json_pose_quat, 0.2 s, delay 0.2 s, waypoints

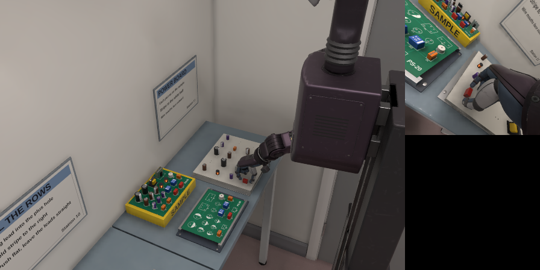R 289 -242 832, 0 0 -100, 99 -13 0, 17, tips 12 19 104, 13 60 105, 6 37 62, -8 34 56, -18 33 50. Base. Camera 63 790 1792, 29 -76 -59, -94 -33 -3
{"arm": {"position": [0.289, -0.242, 0.832], "rotation": [0.001, 0.752, 0.659, -0.001], "gripper": 0.017, "thumb": [0.012, 0.019, 0.104], "index": [0.013, 0.060, 0.105], "middle": [0.006, 0.037, 0.062], "ring": [-0.008, 0.034, 0.056], "little": [-0.018, 0.033, 0.050]}, "base": [0.000, 0.000, 0.000]}

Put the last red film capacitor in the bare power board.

{"arm": {"gripper": 0.011, "thumb": [0.012, 0.023, 0.104], "index": [0.013, 0.056, 0.105], "middle": [0.006, 0.037, 0.063], "ring": [-0.008, 0.034, 0.055], "little": [-0.017, 0.033, 0.049]}, "base": [0.001, 0.000, 0.000]}
